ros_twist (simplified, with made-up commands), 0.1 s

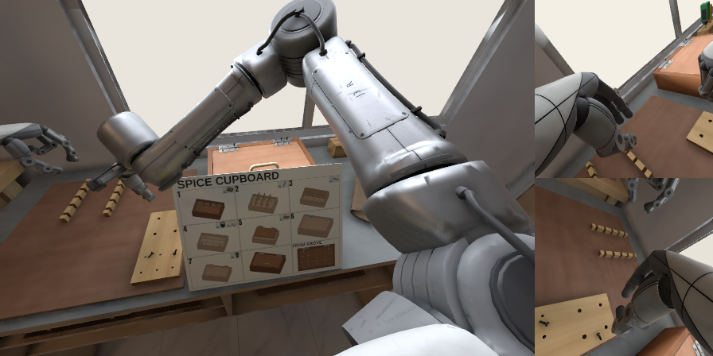R 628 46 187, 2 -9 -100, 91 42 -2, 6, tips 17 35 122, 18 67 124, 7 47 80, -11 44 71. L 763 195 261, 0 -29 -96, -66 71 -22, 24, tips 15 -30 134, 26 -70 135, 6 -70 136, -11 -44 71. Base. Head -30 41. Camera 130 -41 589, 65 -38 -66, -50 -87 0

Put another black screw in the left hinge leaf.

right_twist: {linear: {x: -0.121, y: 0.108, z: -0.079}, angular: {x: 0.00, y: 0.00, z: 0.00}}
right_gripper: {position: 0.006}
right_thumb: {thumb_x: 0.000, thumb_y: 0.000, thumb_z: 0.000}
right_index: {index_x: 0.000, index_y: 0.000, index_z: 0.000}
right_middle: {middle_x: 0.000, middle_y: 0.000, middle_z: 0.000}
right_ring: {ring_x: 0.000, ring_y: 0.000, ring_z: 0.000}
left_twist: {linear: {x: 0.000, y: 0.000, z: 0.000}, angular: {x: 0.00, y: 0.00, z: 0.00}}
left_gripper: {position: 0.024}
left_thumb: {thumb_x: 0.000, thumb_y: 0.000, thumb_z: 0.000}
left_index: {index_x: 0.000, index_y: 0.000, index_z: 0.000}
left_middle: {middle_x: 0.000, middle_y: 0.000, middle_z: 0.000}
left_ring: {ring_x: 0.000, ring_y: 0.000, ring_z: 0.000}
cmd_vel: {linear: {x: 0.000, y: 0.000}, angular: {z: 0.00}}
head: {pan: 0.00, tilt: 0.00}
